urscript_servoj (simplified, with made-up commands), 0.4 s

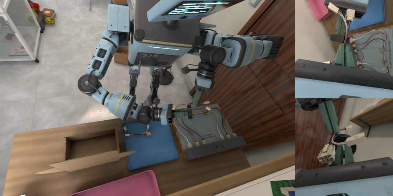R joints 91 27 -82 94 -135 -33 -5, 525 75 316, 15 87 46, 80 -38 46, 6. L joints 153 33 -101 117 -90 77 -31, 490 96 356, 53 -6 -85, -76 41 -50, 3. Torso joints 415. Base. Camera 772 -244 860, -50 21 -84, 8 98 19
right: servoj([1.5921, 0.4707, -1.4386, 1.6457, -2.3592, -0.5713, -0.0838])
right: rq_move(240)
left: servoj([2.6627, 0.5698, -1.7594, 2.0393, -1.5649, 1.3514, -0.5376])
left: rq_move(248)
set_torso([0.415])
set_base([0.000, 0.000, 0.0000])

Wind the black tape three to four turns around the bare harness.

right: servoj([1.5239, 0.4513, -1.3592, 1.6354, -2.4840, -0.5356, -0.4220])
right: rq_move(185)
left: rq_move(255)
set_base([0.000, 0.000, 0.0001])
